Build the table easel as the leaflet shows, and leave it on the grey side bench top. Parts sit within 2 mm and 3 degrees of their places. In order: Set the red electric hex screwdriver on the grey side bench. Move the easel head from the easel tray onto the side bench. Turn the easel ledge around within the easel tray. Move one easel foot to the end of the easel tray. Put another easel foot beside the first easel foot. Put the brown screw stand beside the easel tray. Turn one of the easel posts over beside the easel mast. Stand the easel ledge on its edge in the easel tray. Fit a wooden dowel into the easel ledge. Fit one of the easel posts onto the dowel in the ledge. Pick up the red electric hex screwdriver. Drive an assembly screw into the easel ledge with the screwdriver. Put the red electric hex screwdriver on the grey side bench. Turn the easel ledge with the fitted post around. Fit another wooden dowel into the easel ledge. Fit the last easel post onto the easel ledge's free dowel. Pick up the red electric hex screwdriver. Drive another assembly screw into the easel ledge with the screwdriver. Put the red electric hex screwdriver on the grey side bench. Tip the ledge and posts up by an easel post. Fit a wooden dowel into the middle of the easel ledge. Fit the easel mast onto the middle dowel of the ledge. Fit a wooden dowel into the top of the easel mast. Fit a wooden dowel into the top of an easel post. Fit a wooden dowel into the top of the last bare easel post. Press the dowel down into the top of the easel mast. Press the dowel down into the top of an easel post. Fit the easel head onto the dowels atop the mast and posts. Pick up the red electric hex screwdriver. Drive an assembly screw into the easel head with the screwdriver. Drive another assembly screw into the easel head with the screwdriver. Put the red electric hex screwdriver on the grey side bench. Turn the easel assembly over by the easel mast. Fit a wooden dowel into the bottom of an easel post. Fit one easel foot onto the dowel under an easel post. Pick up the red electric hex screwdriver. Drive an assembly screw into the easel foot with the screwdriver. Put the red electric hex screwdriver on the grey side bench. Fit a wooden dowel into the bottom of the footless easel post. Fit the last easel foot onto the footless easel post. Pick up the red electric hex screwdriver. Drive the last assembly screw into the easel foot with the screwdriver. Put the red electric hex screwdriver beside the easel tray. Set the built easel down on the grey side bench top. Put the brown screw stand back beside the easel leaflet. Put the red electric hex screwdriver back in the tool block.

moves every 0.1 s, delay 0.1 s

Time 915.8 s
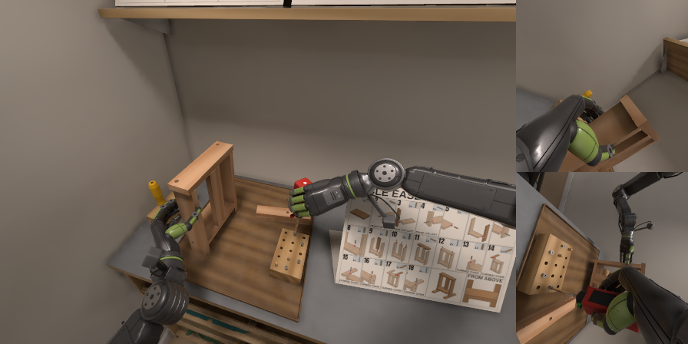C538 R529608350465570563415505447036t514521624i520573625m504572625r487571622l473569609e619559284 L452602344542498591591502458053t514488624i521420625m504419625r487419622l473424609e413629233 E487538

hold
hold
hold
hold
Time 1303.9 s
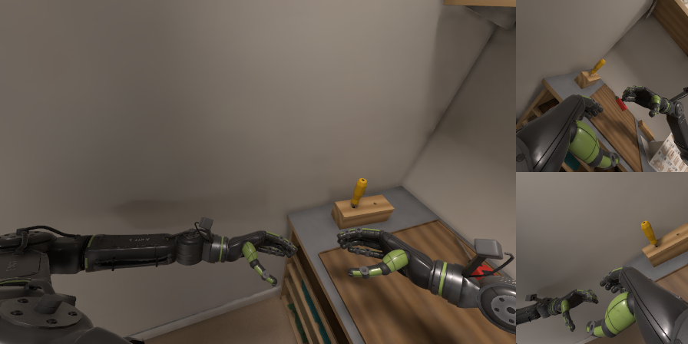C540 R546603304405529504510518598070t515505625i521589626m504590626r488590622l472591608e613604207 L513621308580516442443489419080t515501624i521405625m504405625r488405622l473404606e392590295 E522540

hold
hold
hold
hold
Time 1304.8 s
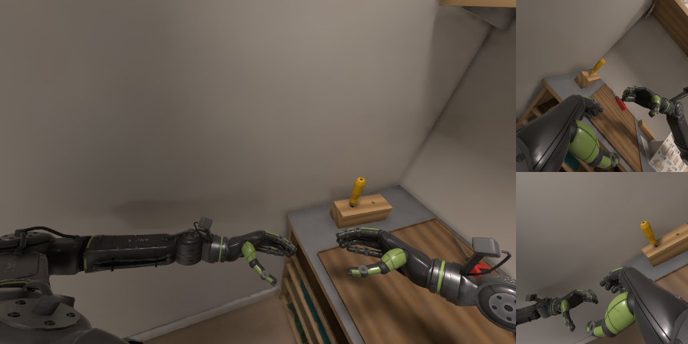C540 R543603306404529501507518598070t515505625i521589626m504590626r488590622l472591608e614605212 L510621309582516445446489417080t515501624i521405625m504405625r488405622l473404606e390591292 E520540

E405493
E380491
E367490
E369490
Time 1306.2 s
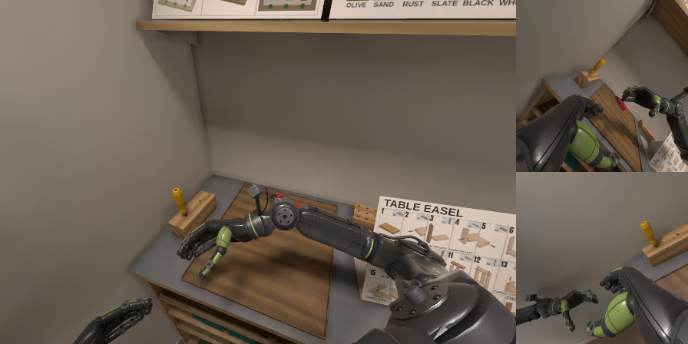C536 R464604311440529426427518566070t515505625i521589626m504590626r488590622l472591608e582606308 L442622287594516530532489406080t515501624i521405625m504405625r488405622l473404606e381592181 E468536

R513502516502510497500t501516499i500492500m500495499
R518503522503513495500t500502500i500498500m500498500
R520505525504515494500t501522497i499487499m500492499
R520505527504517494500t499493500i500503500m500501500
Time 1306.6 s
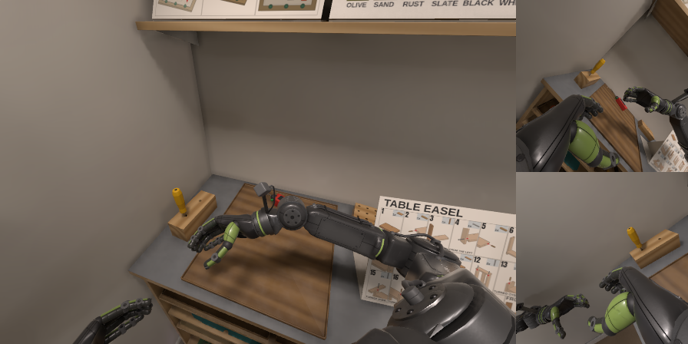C536 R469606319431535437439520577058t515512625i521585626m504587625r488588622l472590609e590600307 L442622287594516530532489406080t515501624i521405625m504405625r488405622l473404606e381592181 E468536

R520505527503517495500
R520505528504517495500
R520505527504517494500
R520505527503517494500
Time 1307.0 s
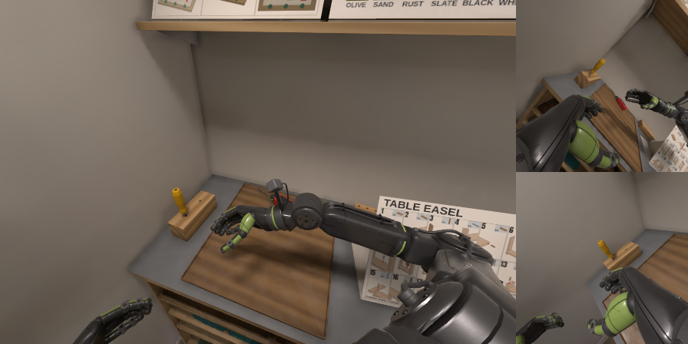C536 R477609333421544459463519591065t515507625i521587626m504587625r488588622l472589609e597595303 L441622287594516530532489406080t515501624i521405625m504405625r488405622l473404606e380592181 E468536

R520506527504517494500
R519506527504517494500
R518505527504517494500
R518506527504517494500
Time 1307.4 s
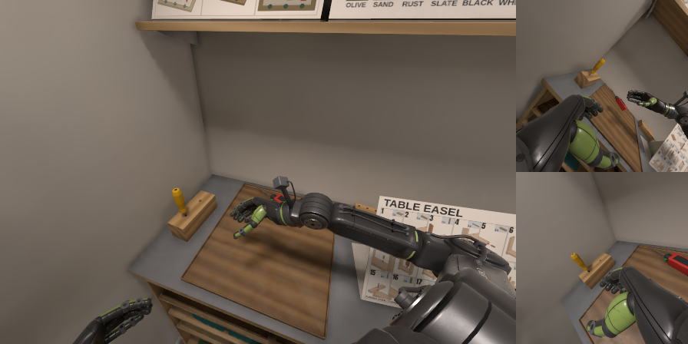C536 R486613346417553482490517598066t514506625i521587626m504587625r488588622l472589609e598597300 L441622287594516530532489406080t515501624i521405625m504405625r488405622l473404606e380592181 E468536

R518506527503517494500
R520507528503517494500
R521509529504517494500
R523511529504517494500
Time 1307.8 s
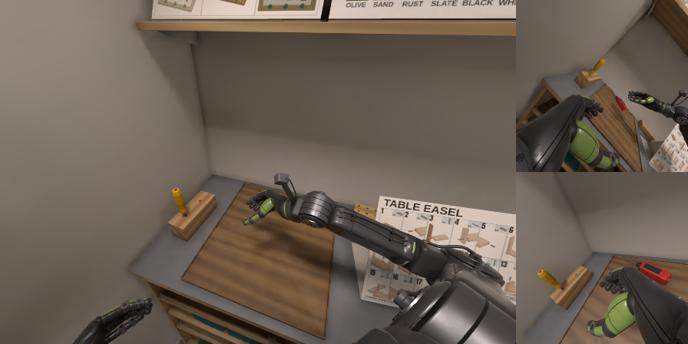C536 R495616360421561506517511598066t514506625i521587626m504587625r488588622l472589609e595603298 L441622287594516530532489406080t515501624i521405625m504405625r488405622l473404606e380592181 E468536

R524512530503516494500e493509498
R525514529503514495500e495506499
R525515528503513495500e495507498
R526516527503513496500e494508497
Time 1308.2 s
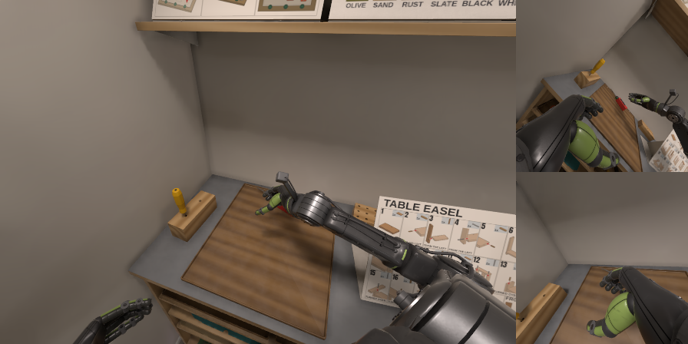C536 R506623374430566526539505592066t514506625i521587626m504587625r488588622l472589609e593606297 L441622287594516530532489406080t515501624i521405625m504405625r488405622l473404606e380592181 E468536

R526516528503512496500
R526517527502511496500
R525516527503511496500
R524514525503511496500
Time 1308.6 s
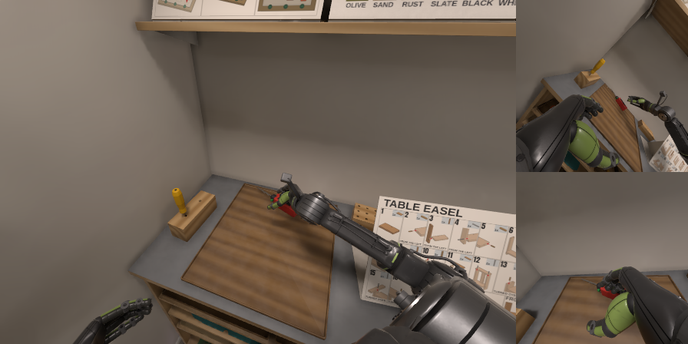C536 R518631387440569540555499584066t514506625i521587626m504587625r488588622l472589609e589610296 L441622287594516530532489406080t515501624i521405625m504405625r488405622l473404606e380592181 E468536

R521513522502510496500
R517510517502508497500e492504504
R512507512502506498500
R508503507501504499500
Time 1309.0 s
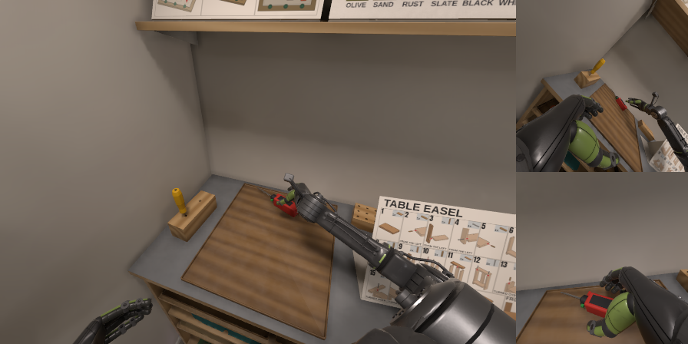C536 R527636396450571550565493575066t514506625i521587626m504587625r488588622l472589609e586612297 L441622287594516530532489406080t515501624i521405625m504405625r488405622l473404606e380592181 E468536

R504501504
hold
hold
R501499499
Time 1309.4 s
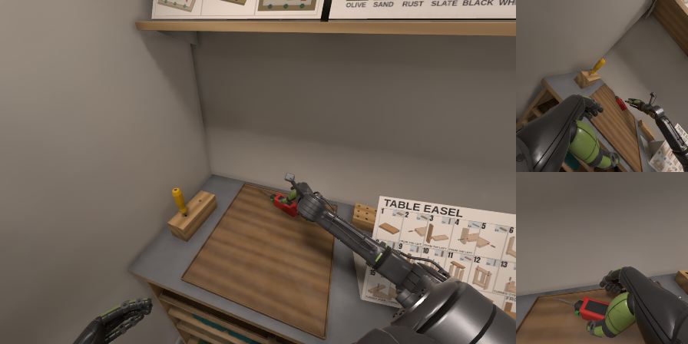C536 R528637398451571551567493574066t514506625i521587626m504587625r488588622l472589609e585612297 L441622287594516530532489406080t515501624i521405625m504405625r488405622l473404606e380592181 E468536

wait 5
R500498498
R500498498500501500500
hold
hold
hold
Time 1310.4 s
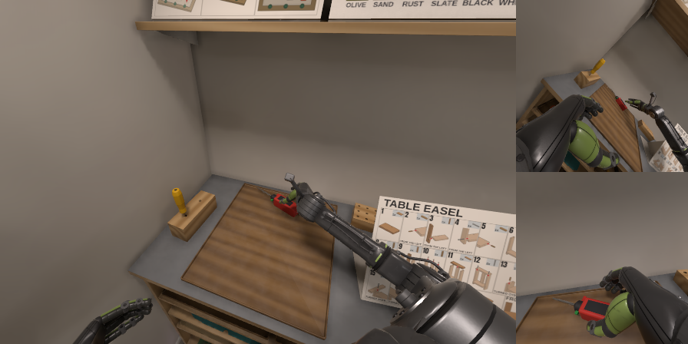C536 R528637398452571552568493573066t514506625i521587626m504587625r488588622l472589609e585612297 L441622287594516530532489406080t515501624i521405625m504405625r488405622l473404606e380592181 E468536

R501506501500499500500t501504500i500499500m500499500r500499500
R502513503500498500500t501518499i500492500m500495500
R503516503501497499500t501508500i500496500m500497500
R503516502501497499500t501518497i500489499m500493499r500498500l500497500
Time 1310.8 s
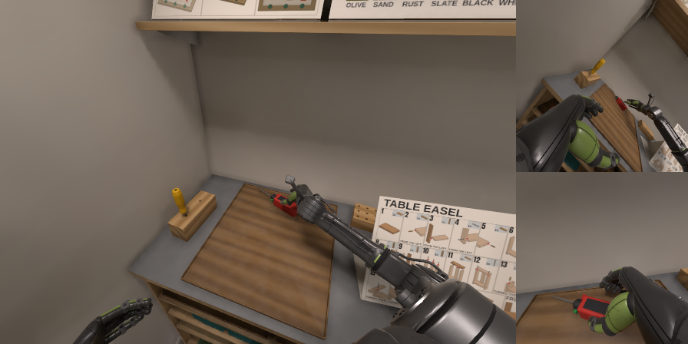C536 R529642399451571550566492575050t515518624i521582626m504584625r488587622l472589609e585613296 L441622287594516530532489406080t515501624i521405625m504405625r488405622l473404606e380592181 E468536

R502516501t500491500i500502500m500501500l500499500
R501514500i500504500m500502501
R500513499m500503501l501500500
R500511499l500499500
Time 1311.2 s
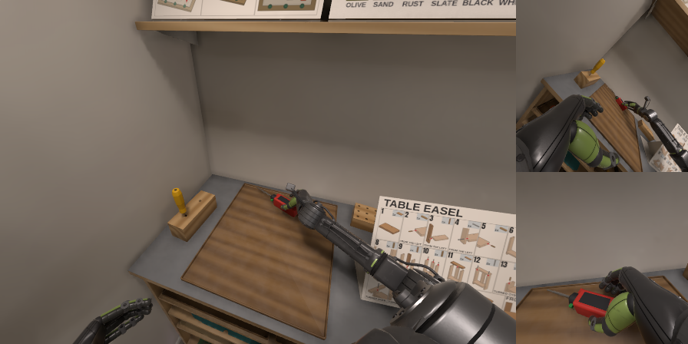C536 R529649400450571550565492576059t515510624i521584626m504585626r488585622l472588609e583615295 L441622287594516530532489406080t515501624i521405625m504405625r488405622l473404606e380592181 E468536

R500508499l500499500e499500500
R501504499e501499501
hold
hold
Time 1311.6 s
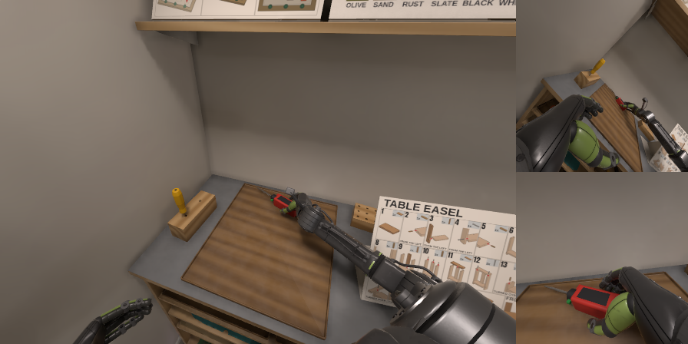C536 R529652400450571550565492576060t515509624i521584625m504585626r488585622l472587609e583616295 L441622287594516530532489406080t515501624i521405625m504405625r488405622l473404606e380592181 E468536

R500498499t500505500i500495500m500495500r500495500l500495500
hold
Rt500505500i500495500m500495500r500495500l500496500
Rt500504500i500495500m500494500r500495500l500496500
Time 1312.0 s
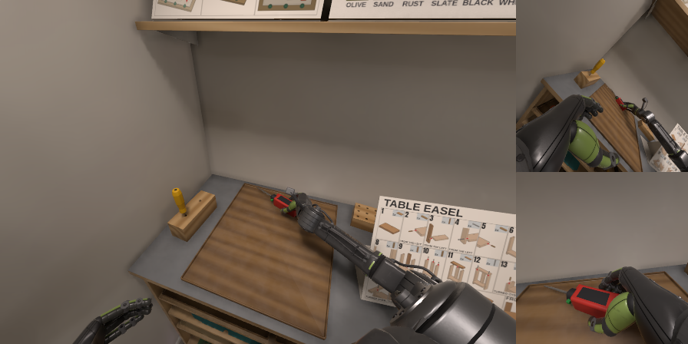C536 R529652400450571550565492576051t516514624i521579626m504580626r488580622l472582609e583616295 L441622287594516530532489406080t515501624i521405625m504405625r488405622l473404606e380592181 E468536

Rt499504500i500495500m500494500r500495500l500496500
Rt499504500i500495500m500494500r500495500l500496500
Rt500504500i500499500m500494500r500495500l500496500
Rt500504500m500499500r500495500l500495500
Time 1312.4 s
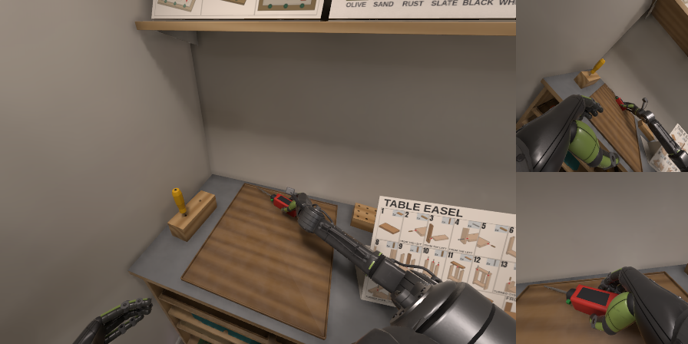C536 R529652400450571550565492576041t515518624i521575626m504573626r488574622l472577609e583616295 L441622287594516530532489406080t515501624i521405625m504405625r488405622l473404606e380592181 E468536

Rt500504500i500501500r500494500l500496500
Rt500507499i500495499m500496499l500494500
Rt502522494i499486497m500490497r500496499l500496500
Rt504536487i499479495m500486496r500493498
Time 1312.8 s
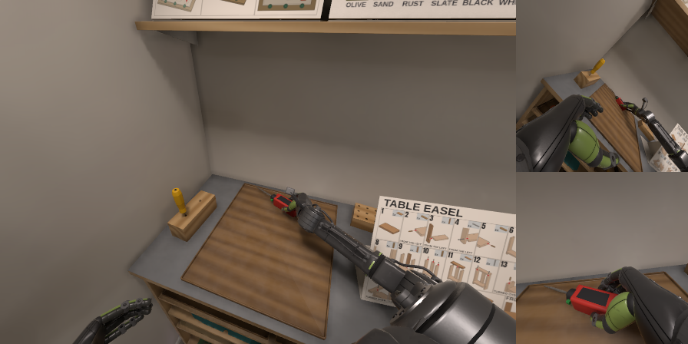C536 R529652400450571550565492576037t515521624i521574625m504572626r488571622l472570609e583616295 L441622287594516530532489406080t515501624i521405625m504405625r488405622l473404606e380592181 E468536

Rt504540484i499478494m501486495r500493498
Rt504540484i500477494m501485495l500498500
hold
hold
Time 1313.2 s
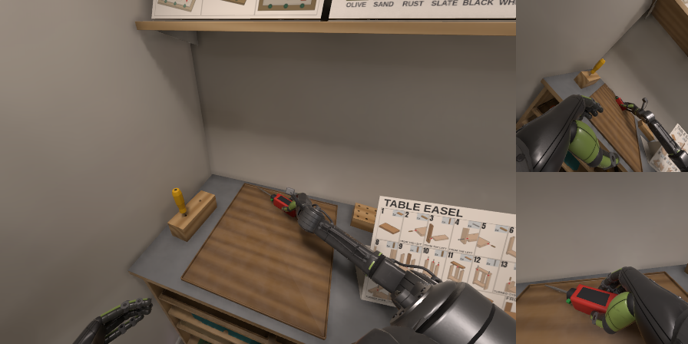C536 R529652400450571550565492576036t516522624i521573625m504572626r487570622l472569609e583616295 L441622287594516530532489406080t515501624i521405625m504405625r488405622l473404606e380592181 E468536

Rl501497500
R500497499
R500488499
R500477499
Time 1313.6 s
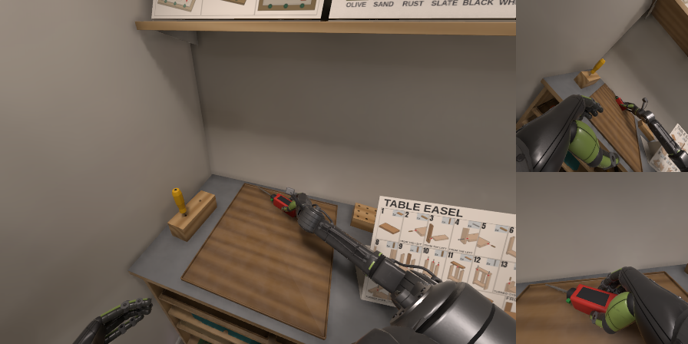C536 R529651400450571550565492576036t517522624i521573625m504571625r487569622l473567610e583615295 L441622287594516530532489406080t515501624i521405625m504405625r488405622l473404606e380592181 E468536

R500469500500499500500t502541483l499500500
R498466499500498499500
R493465498501496495500
R488468497502493491500e506484514
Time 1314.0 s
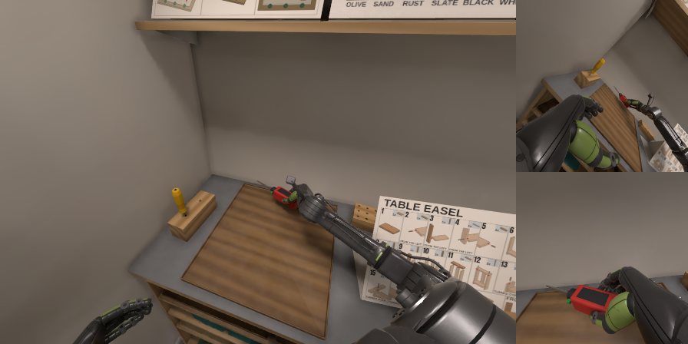C536 R528637400451573548562490578035t516522624i521573625m504571625r487569622l472568610e586610298 L441622287594516530532489406080t515501624i521405625m504405625r488405622l473404606e380592181 E468536

R483473496502490488500
R481475495502489486500
R480477494501488485500t501541483l501500500
R480477495502488485500
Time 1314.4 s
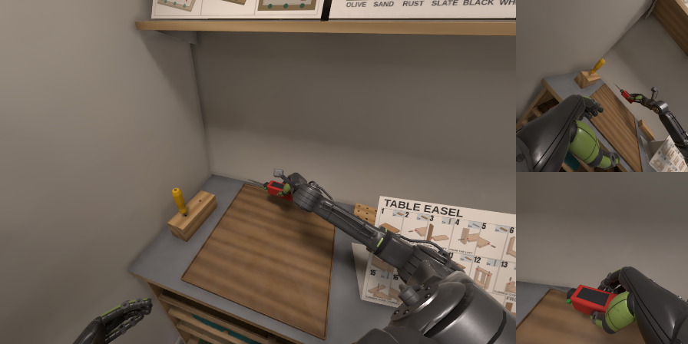C536 R520627398460581543545477586035t516522624i521573625m504571625r487569622l472568610e587604305 L441622287594516530532489406080t515501624i521405625m504405625r488405622l473404606e380592181 E468536

R480477495502488485500
R480478495502489485500l500498499
R480477495502489486500
R479478494501488486500
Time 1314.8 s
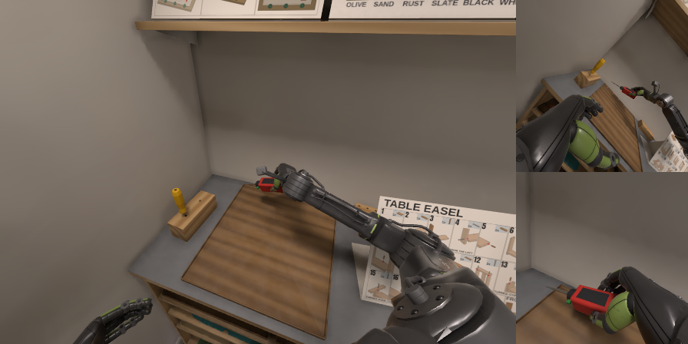C536 R512619396472588539523467591035t516521624i521573625m504571625r487569622l472568609e583600312 L442622287594516530532489406080t515501624i521405625m504405625r488405622l473404606e380592181 E468536

R479478494501488486500
R478479495502488486500
R477480496502488485500
R477482497502488485500
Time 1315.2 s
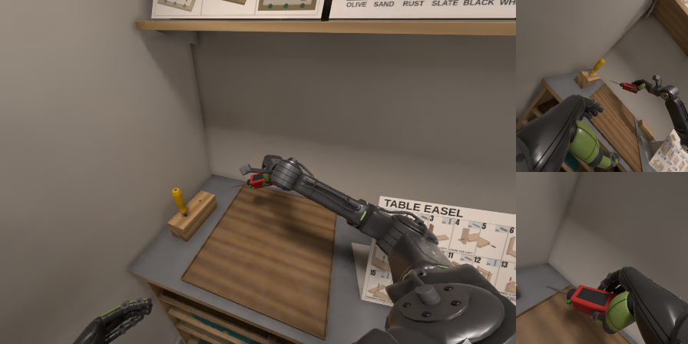C536 R503611394486592537497462593035t516521624i521573625m504571625r487569622l472568609e577596319 L442622287594516530532489406080t515501624i521405625m504405625r488405622l473404606e380592181 E468536

R476482497502489485500
R476483497502489486500
R475484497501488486500t500541484m500486496e478488515
R475484497501488485500
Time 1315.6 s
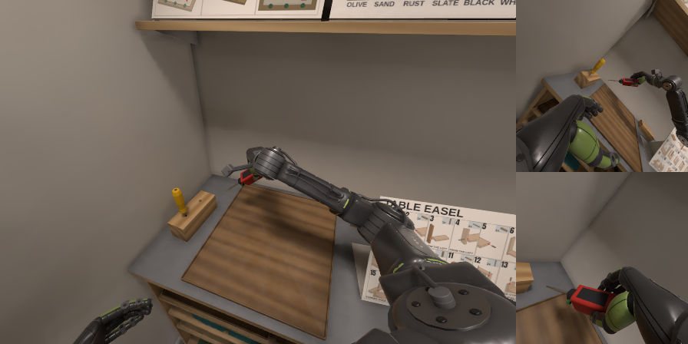C536 R492604393501593538472464589036t516521624i521573625m504571626r487569622l472568609e568593326 L442622286594516530532489406080t515501624i521405625m504405625r488405622l473404606e381592181 E468536

R475483497502489485500
R475485497502488486500
R475484498502488486500
R475485497502489485500
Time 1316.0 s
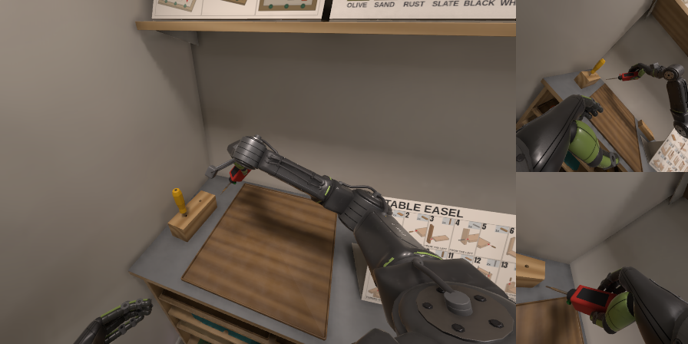C536 R482598393515590541450471581036t515521625i521573625m503571626r487569622l472568609e557588331 L442622286594516530532489406080t515501624i521405625m504405625r488405622l473404606e381592181 E468536

R475485497502489485500
R475485497502488486500
R474485497502488486500
R473486497501488485500
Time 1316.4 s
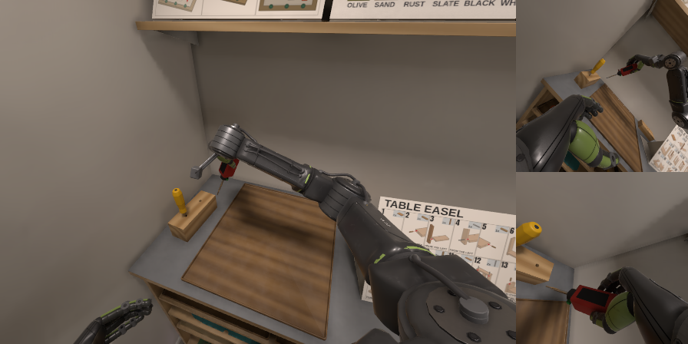C536 R471593393527584547431483570036t515521625i521573625m503571626r487569622l472568609e545582334 L442622286594516530532489406080t515501624i521405625m504405625r488405622l473404606e381592181 E468536

R471489498501489486500
R469494499502490487500
R468499500502491489500
R469502501501492491500
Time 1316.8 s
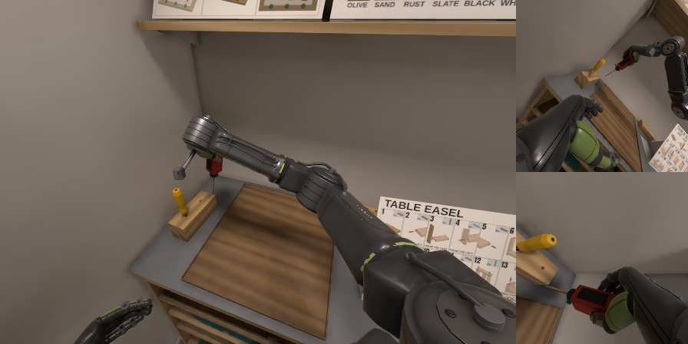C536 R458590393536576554419497558035t515521625i521573625m503571626r487569622l472568609e531576335 L442622286594516530532489406080t515501624i521405625m504405625r488405622l473404606e381592181 E468536

R470504501501493493500
R472506501501494493500
R476505501502496494500
R481504500501497496500
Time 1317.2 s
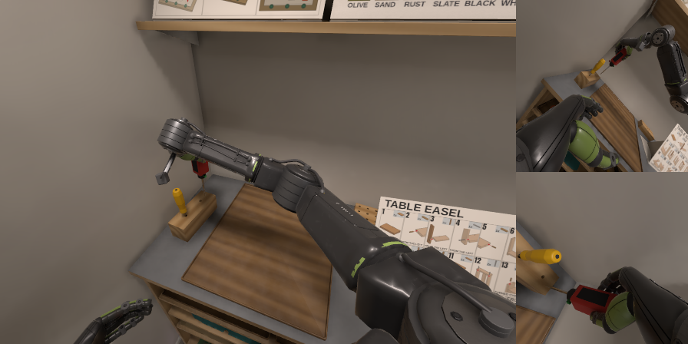C536 R445593394539572558414506551035t515521625i521573625m503571626r487569622l472568609e518573333 L442622286594516530532489406080t515501624i521405625m504405625r488405622l473404606e381592181 E468536

R488502500501497498500
R494500500t500541483r501494498l500499500
R499499500500499500500
hold
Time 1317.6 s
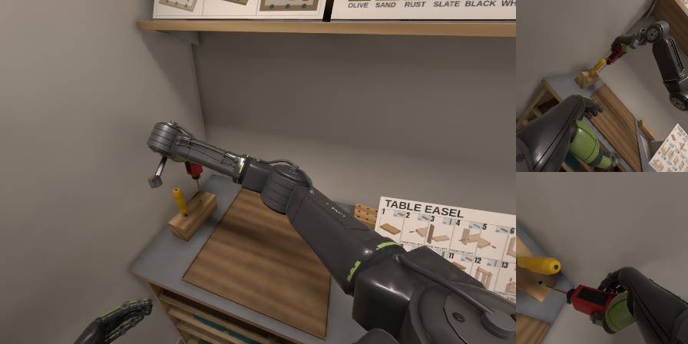C536 R441594395539570559413508548035t515521624i521573625m503571626r488569621l472568609e514572331 L442622286594516530532489406080t515501624i521405625m504405625r488405622l473404606e381592181 E468536

R501498499500500500500
hold
hold
hold
R502498499
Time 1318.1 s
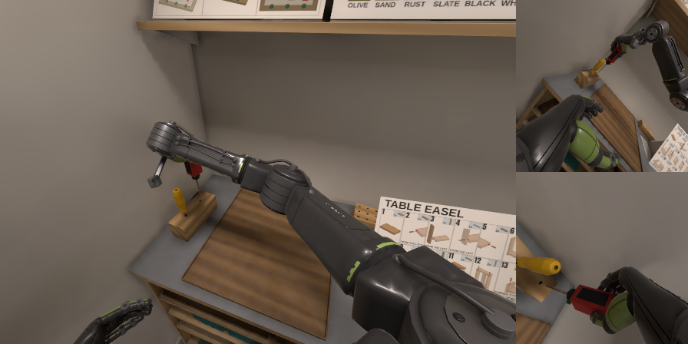C536 R441594395539570559413508548035t515521624i521573625m503571626r488569621l472568609e514572331 L442622286594516530532489406080t515501624i521405625m504405625r488405622l473404606e381592181 E468536

R503498499
hold
hold
hold
R502503499
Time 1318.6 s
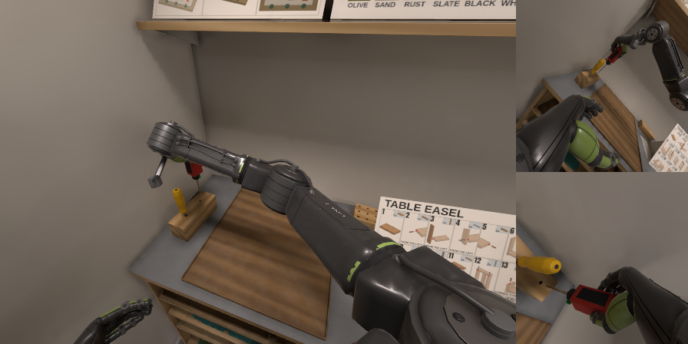C536 R441594395539570559413508548035t515521624i521573625m503571626r488569621l472568609e514573331 L442622286594516530532489406080t515501624i521405625m504405625r488405622l473404606e381592181 E468536

R503507499500500501500
R503507499500500502500
R502503500
R502501500
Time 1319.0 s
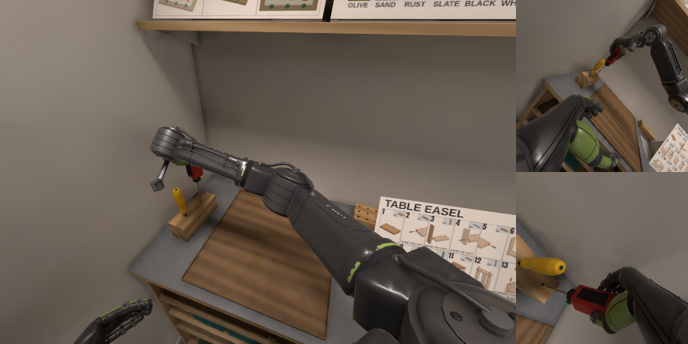C536 R442598395538571559413507548035t515521624i521573625m503571626r488570621l472568609e516575331 L442622286594516530532489406080t515501624i521405625m504405625r488405622l473404606e381592181 E468536

hold
hold
Rt499541483m501486495r501495499
hold
hold
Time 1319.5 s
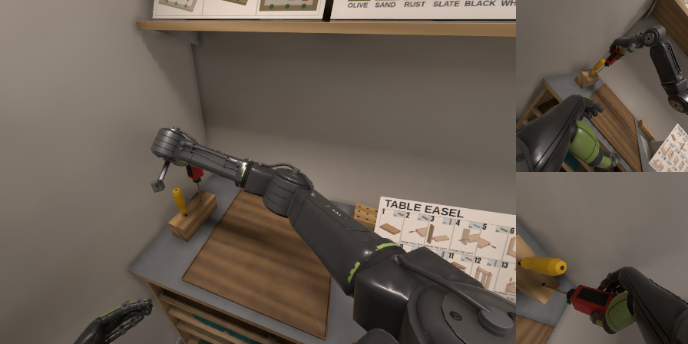C536 R442598395538571559413507548036t515521624i521573625m504571626r488570622l472568609e516575331 L442622286594516530532489406080t515501624i521405625m504405625r488405622l473404606e381592181 E468536

R501500498
R500501498499500501500e499498500
R500501498e499496501
Re499499500
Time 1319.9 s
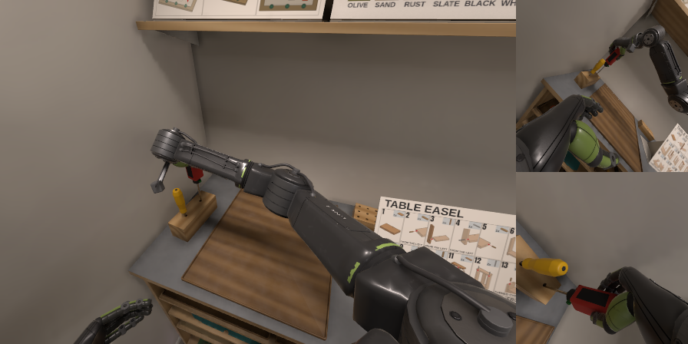C536 R441599394538572558413507548036t515521624i521573625m504571626r489570622l472568609e516574332 L442622286594516530532489406080t515501624i521405625m504405625r488405622l473404606e381592181 E468536

R502499499
hold
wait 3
R501499500
R500500501
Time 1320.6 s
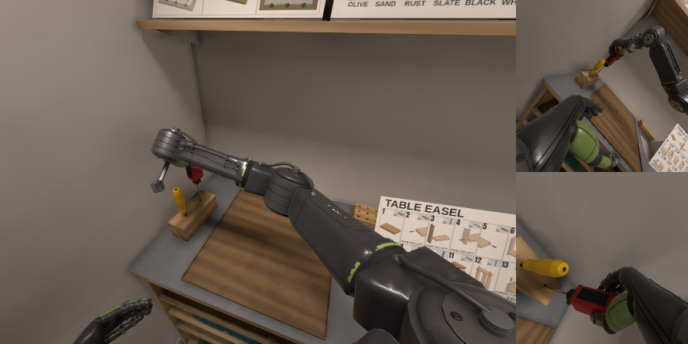C536 R441599394538572558413507548036t515521624i521573625m504571626r489570622l472568609e516574331 L442622286594516530532489406080t515501624i521405625m504405625r488405622l473404606e381592181 E468536

R500501501
R501501500
R502503499
R502503499
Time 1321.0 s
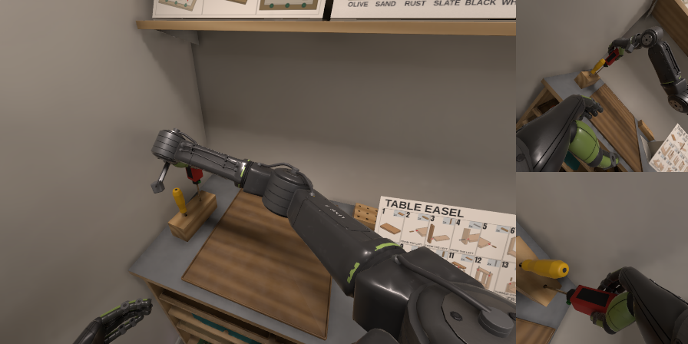C536 R441600395538572558413507548036t515521624i521573625m504571626r489570622l472568609e515575331 L442622286594516530532489406080t515501624i521405625m504405625r488405622l473404606e381592181 E468536

R502502499
R501502499
R501501499
hold
